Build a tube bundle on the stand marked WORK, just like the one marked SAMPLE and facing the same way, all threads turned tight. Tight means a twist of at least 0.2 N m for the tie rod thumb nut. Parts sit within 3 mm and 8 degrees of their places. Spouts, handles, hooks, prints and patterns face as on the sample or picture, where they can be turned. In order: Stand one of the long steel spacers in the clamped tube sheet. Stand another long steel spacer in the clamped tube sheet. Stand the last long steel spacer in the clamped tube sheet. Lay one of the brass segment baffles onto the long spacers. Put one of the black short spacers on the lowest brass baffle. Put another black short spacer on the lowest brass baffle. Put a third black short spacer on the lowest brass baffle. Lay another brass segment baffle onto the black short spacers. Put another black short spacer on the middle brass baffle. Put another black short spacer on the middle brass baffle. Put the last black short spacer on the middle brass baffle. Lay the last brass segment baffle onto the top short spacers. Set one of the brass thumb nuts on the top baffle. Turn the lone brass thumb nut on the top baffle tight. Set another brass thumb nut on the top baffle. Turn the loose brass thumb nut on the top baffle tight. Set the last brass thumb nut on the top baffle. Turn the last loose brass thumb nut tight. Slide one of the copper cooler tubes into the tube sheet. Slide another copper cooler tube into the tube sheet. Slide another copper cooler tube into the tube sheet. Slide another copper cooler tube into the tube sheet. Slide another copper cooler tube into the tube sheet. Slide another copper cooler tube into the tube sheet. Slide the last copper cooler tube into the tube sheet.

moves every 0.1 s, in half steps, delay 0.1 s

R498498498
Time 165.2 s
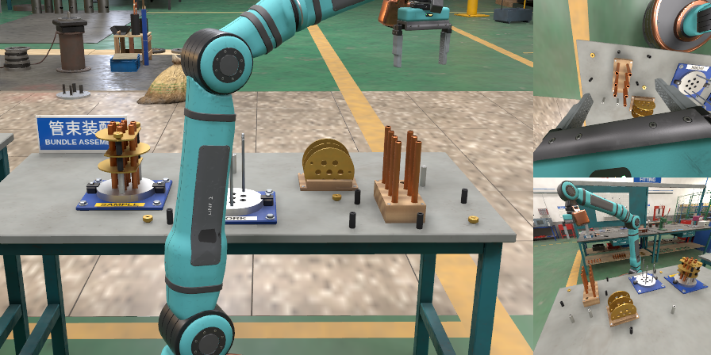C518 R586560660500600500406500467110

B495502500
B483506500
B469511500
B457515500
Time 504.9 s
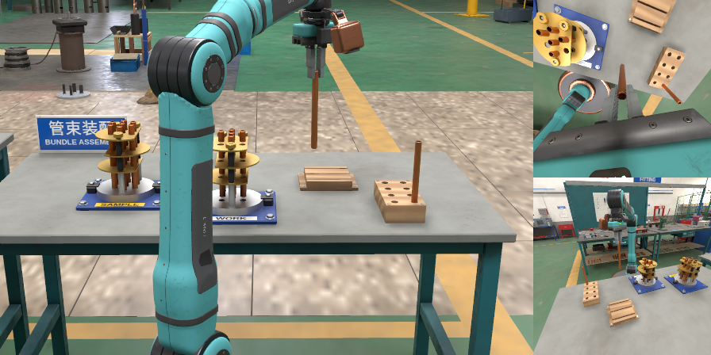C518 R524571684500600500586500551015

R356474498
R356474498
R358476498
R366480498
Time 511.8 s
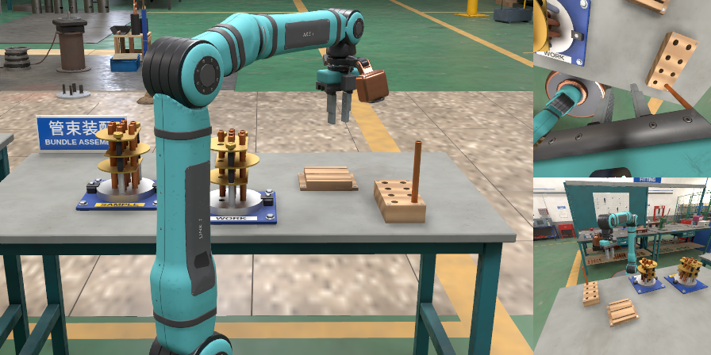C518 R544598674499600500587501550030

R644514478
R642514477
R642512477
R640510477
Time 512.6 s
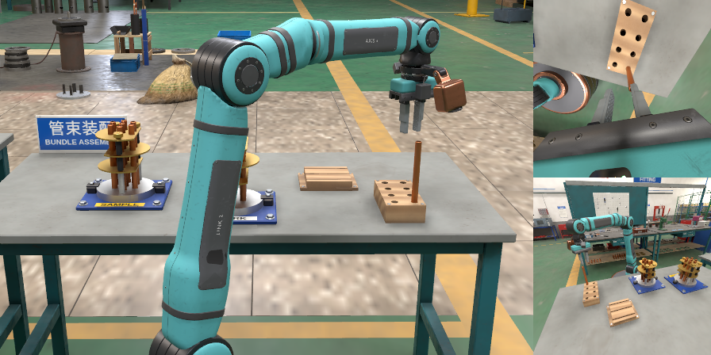C518 R585602668499600500587501550030

hold
hold
hold
hold
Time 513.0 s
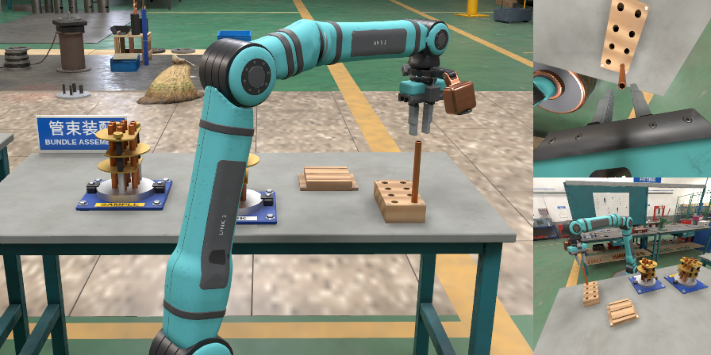C518 R591603668500600500587500550030

hold
R498510498
R498524498
R498538498
R498544498
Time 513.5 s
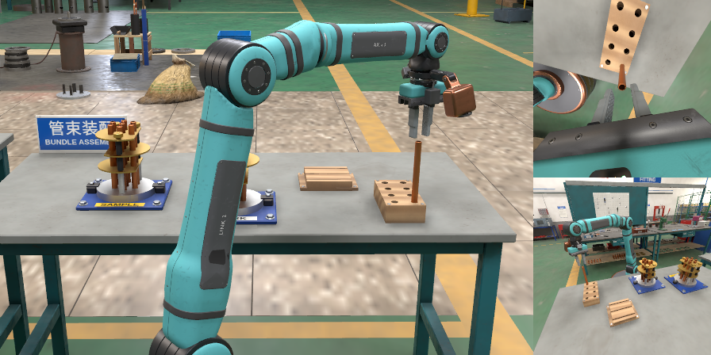C518 R591606668500600500587500550030

R498538498
R498528498
hold
hold
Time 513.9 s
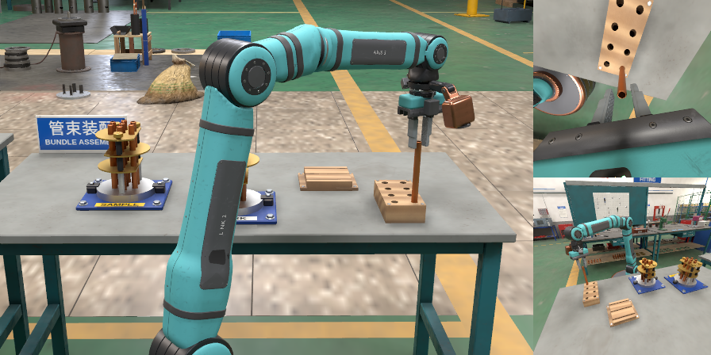C518 R591612668500600500587500550030

hold
R499498496500500498470
hold
hold
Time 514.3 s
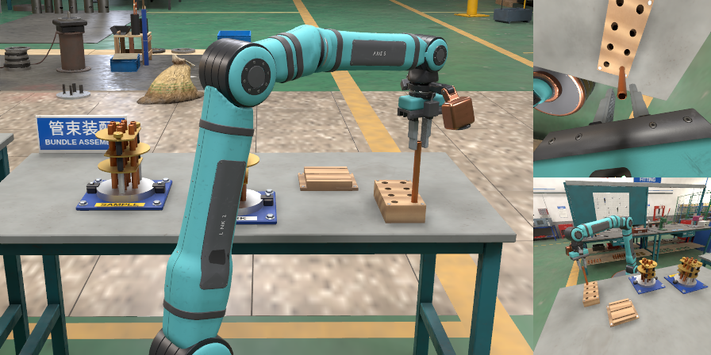C518 R591612668500600500587500550017

R500498498500500500500
hold
hold
hold
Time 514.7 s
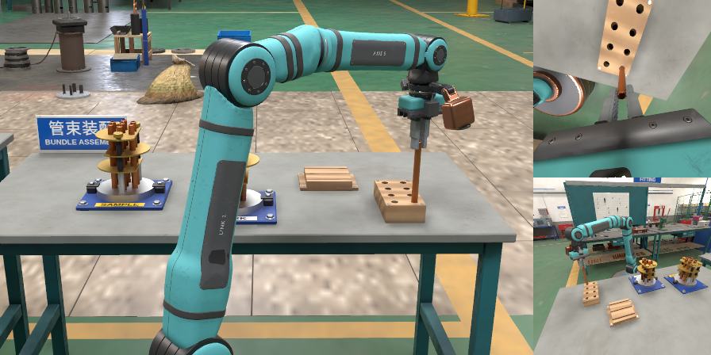C518 R591612668500600500587500550015

R498498498
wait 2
R498476498
R498452498
R496412497
R488384498
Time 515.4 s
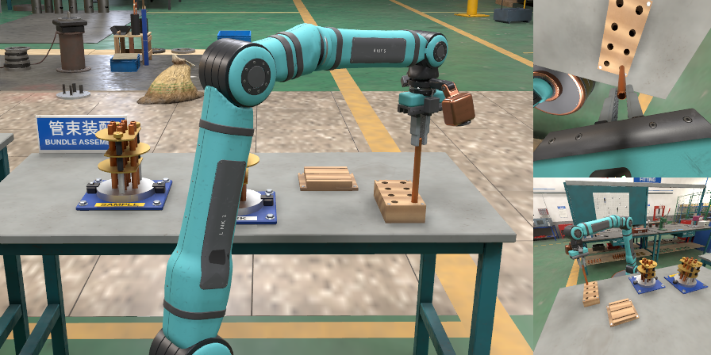C518 R591609668500600500587500550015

R457378500
R422386502
R392400503
R374412501
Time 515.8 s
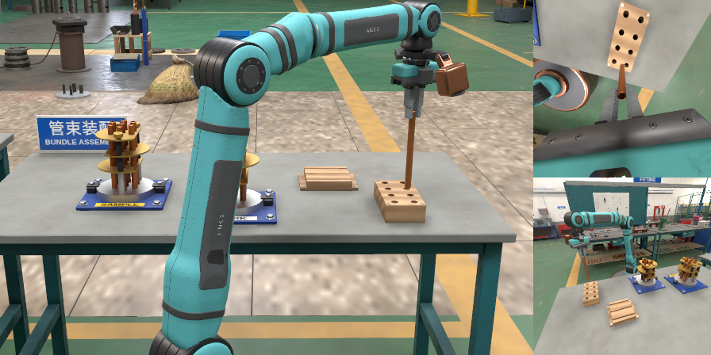C518 R584591668500600500587500550015

R368420500
R364424500
R364426500
R364428501
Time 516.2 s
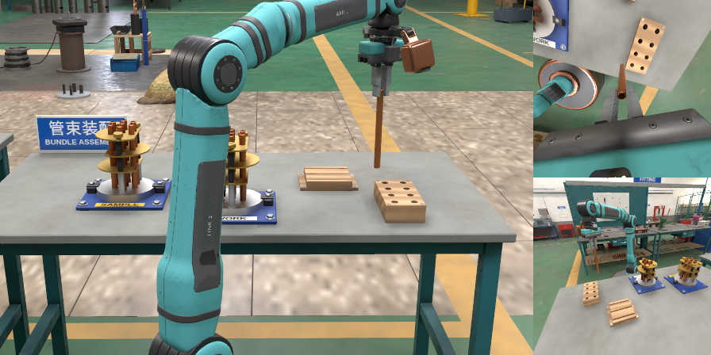C518 R566580669501600500587500550015

R362430501
R362430501
R360432501
R359432503
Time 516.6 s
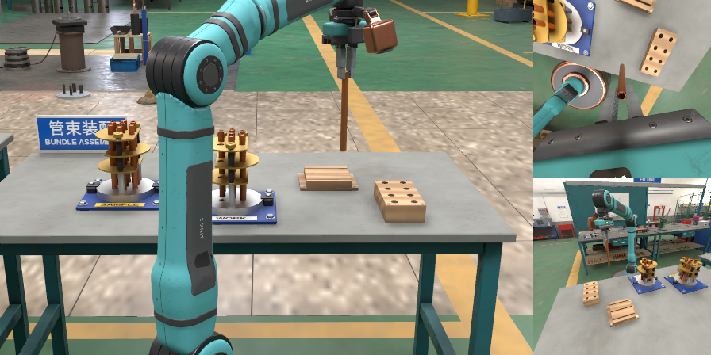C518 R541568670501600500587499550015

R359434505
R358436507
R358440509
R355442512
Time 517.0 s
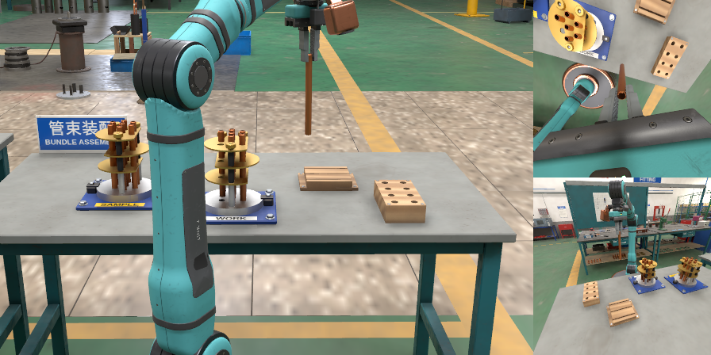C518 R519558671501600500587499550015

R355446516
R354452520
R353460524
R352472530
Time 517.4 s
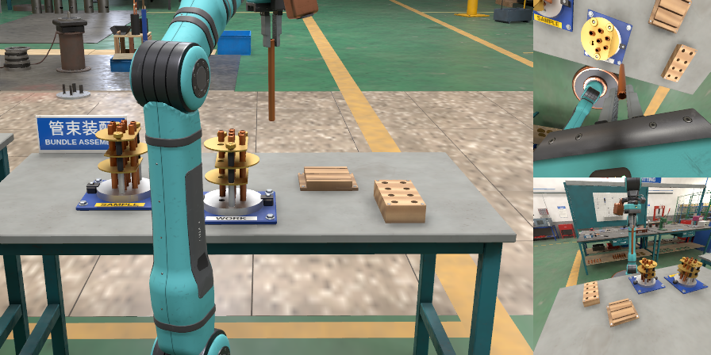C518 R500551673501600500587499550015

R355492537
R362518542
R389558541
R419588532
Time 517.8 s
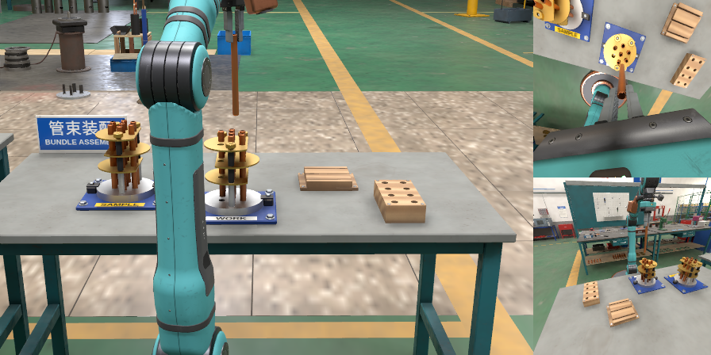C518 R475549680501600500587499550015

R454596520
R476582510
R491554502
hold
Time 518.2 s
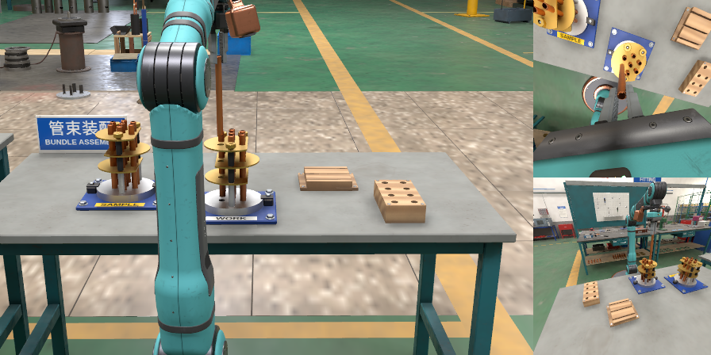C518 R467563683500600500587500550015

hold
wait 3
R501498496
R501500492
R502502488
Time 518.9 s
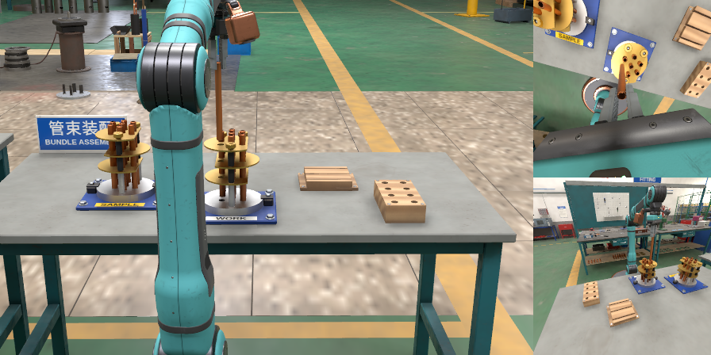C518 R467566684500600500587500550015

R504504487
R502506490
R501508494
R501510496
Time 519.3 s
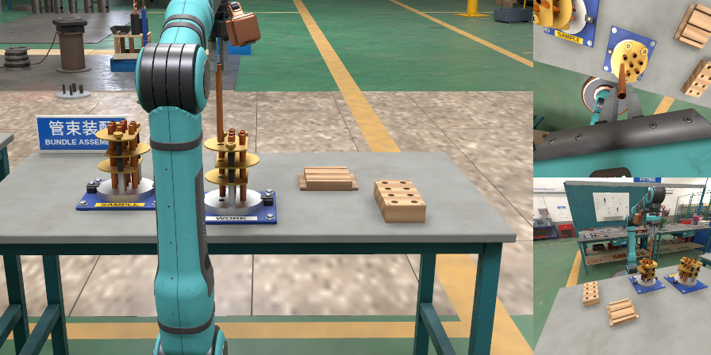C518 R467567682500600500587500550015

R501512496
R501512496
R500512498
R500508498
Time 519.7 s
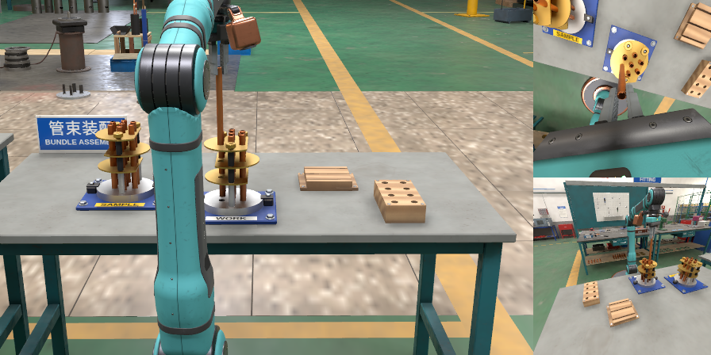C518 R467569682500600500587500550015

hold
hold
R498498498
hold
hold
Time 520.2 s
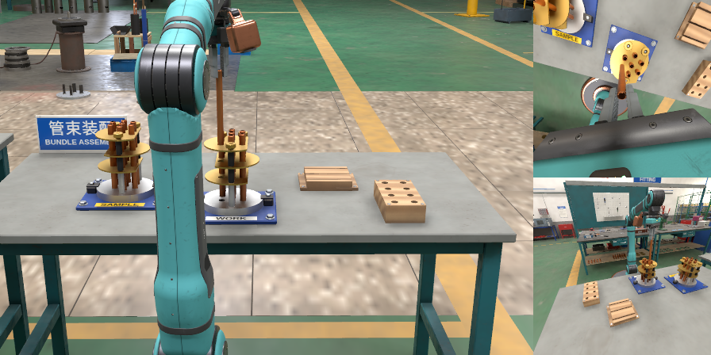C518 R467571682500600500587500550015

R501518496
R501540496
R501568496
R498586498
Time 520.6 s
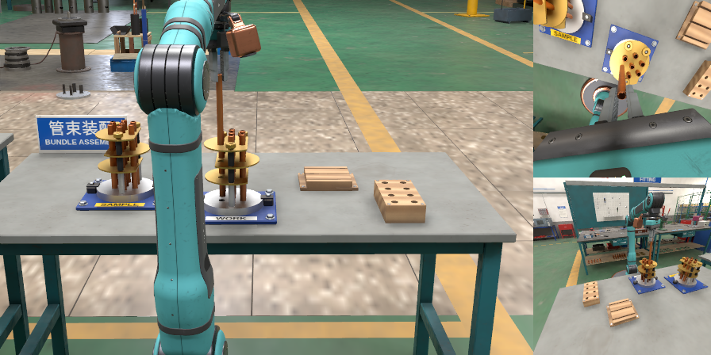C518 R467574682500600500587500550015

R498598498
R499604496
R501606496
R501604496
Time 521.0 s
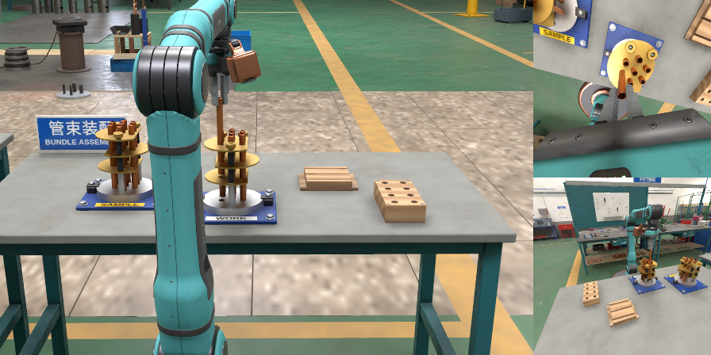C518 R467590682500600500587500550015

R500600498
R498594498
R498574498
R500552498
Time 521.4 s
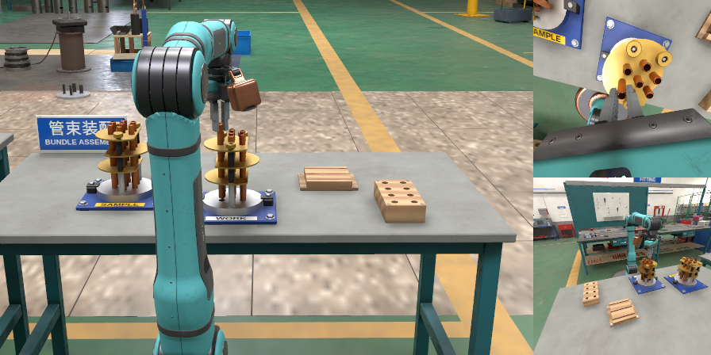C518 R467607682500600500587500550015

hold
R500510498
hold
hold
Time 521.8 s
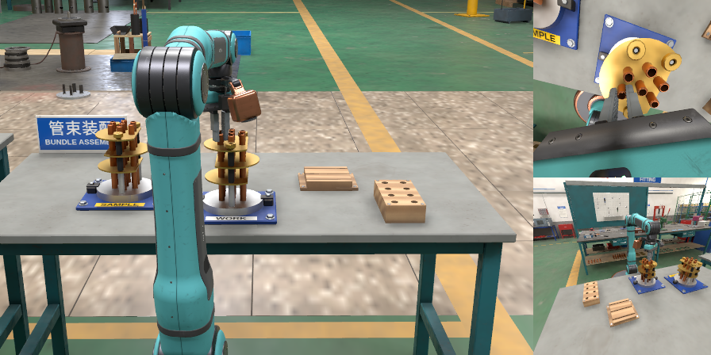C518 R467611682500600500587500550015

R498500498500500500510
R498500498500500500506
hold
hold
R500496498
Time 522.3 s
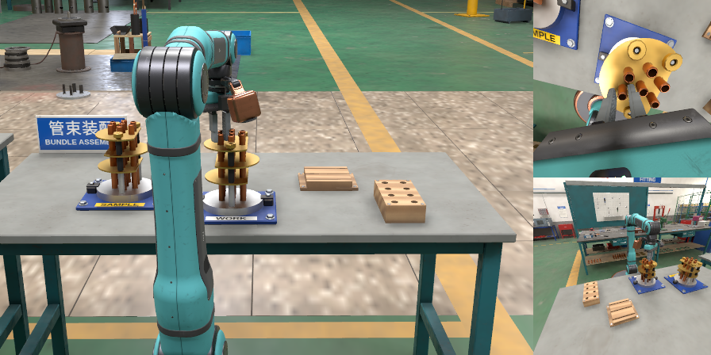C518 R467612682500600500587500550021

R500482498
R500462498
R501432496
R500408488500500500539
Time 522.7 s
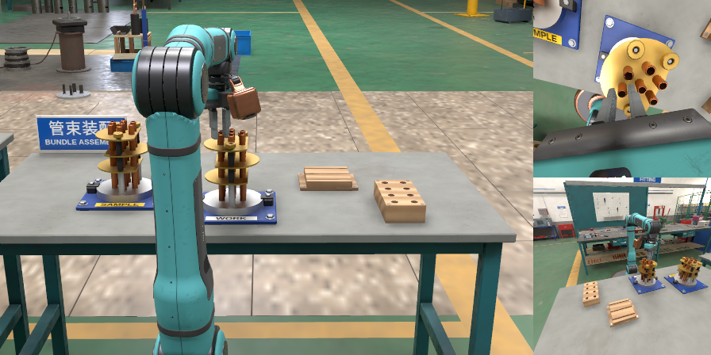C518 R467610682500600500587500550021

R497402461
R495410430
R492428401
R489444382
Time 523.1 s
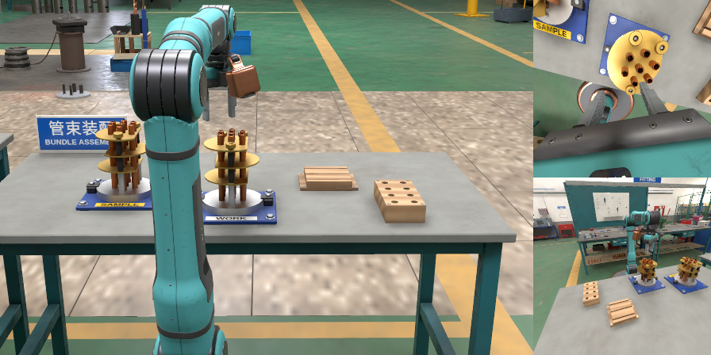C518 R467596678500600500587500550060

R490462378
R489472382
R492480401
R494486424
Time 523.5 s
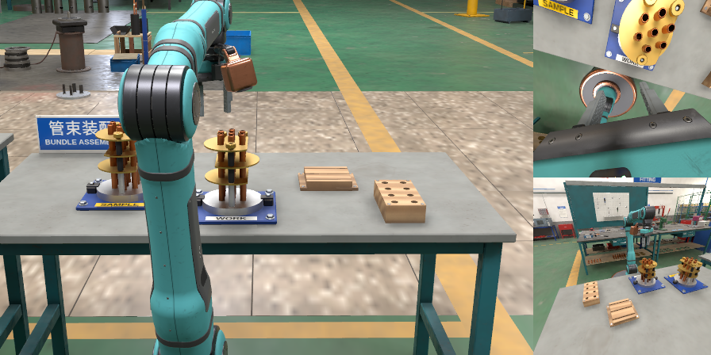C518 R465588657500600500587500550060

R496490453
hold
R500498490
hold
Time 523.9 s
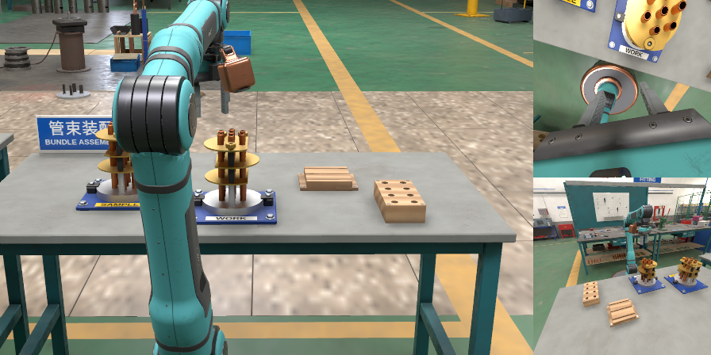C518 R464587650500600500587500550060

hold
hold
hold
hold
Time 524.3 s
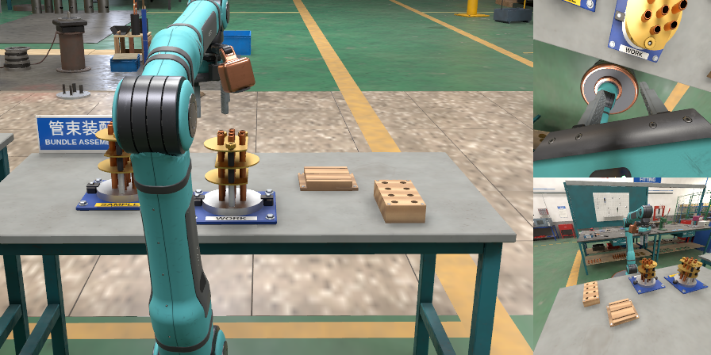C518 R464587650500600500587500550060

R502498498
hold
hold
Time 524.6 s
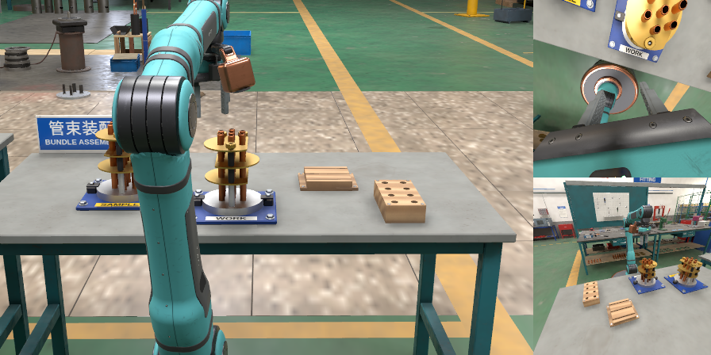C518 R464587650500600500587500550060

hold
hold
hold
hold
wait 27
done
